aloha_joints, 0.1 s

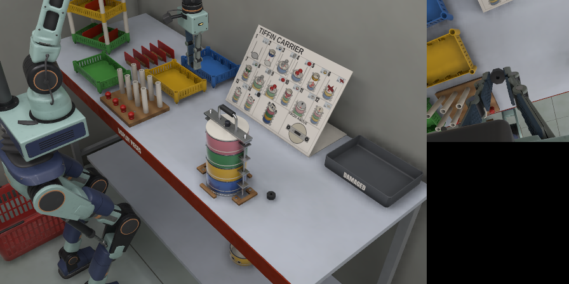R joints 12 18 -17 90 6 72 -26, 468 -209 216, 1 0 -100, -8 -100 0, 24. Torso joints 311. Base. Camera -353 -1364 1011, 48 61 -63, 79 -62 0
[0.214, 0.312, -0.298, 1.577, 0.102, 1.260, -0.446, 0.17, 0.311, 0.000, 0.000, 0.000]

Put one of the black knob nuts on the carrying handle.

[0.235, 0.295, -0.274, 1.530, 0.089, 1.323, -0.598, 0.00, 0.311, 0.000, 0.000, 0.000]
